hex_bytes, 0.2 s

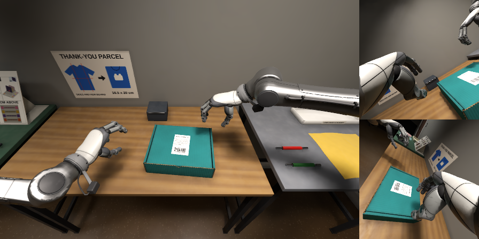R 140 418 452, -10 99 2, -91 -10 39, 60, tips 12 13 134, 25 89 136, 7 89 135, -11 90 131. L -217 432 363, 30 71 64, -14 70 -70, 52, tips 13 -17 134, 26 -85 135, 7 -85 136, -11 -43 71. Base. Head 0 42. Camera 1446, 0 67 74, 100 0 0

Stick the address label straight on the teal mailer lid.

7E46F57747BC7E88785E07FD7E18008008138008008138008008138006FD7D47A47EF7C981071B7FD8138008007ED8007F37EC800800800800800800800800800
